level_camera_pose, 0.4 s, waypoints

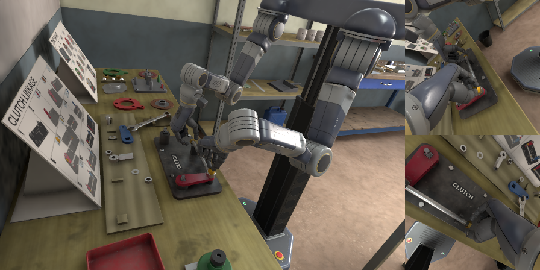R 30 483 760, 50 85 18, -79 53 -29, 13, tips 15 27 124, 16 66 125, 7 43 74, -10 41 65, -22 39 58. L 101 457 588, -1 100 2, 35 2 -94, 0, tips 15 -41 123, 24 -55 126, 6 -54 122, -10 -41 60, -22 -41 54. Base. Camera 527, 8 51 85, 99 -15 0
R507621440550585518421553471013t500500500i500500500m500500500r500500500l500500500 L525614397499600502535502406000t500500500i500500500m500500500r500500500l500500500 B500500500

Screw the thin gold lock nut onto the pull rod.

R508621440510599503407511465013t501500500r500499501l500500501 L525616397499600502535502406000t501497500i499504499m500497503
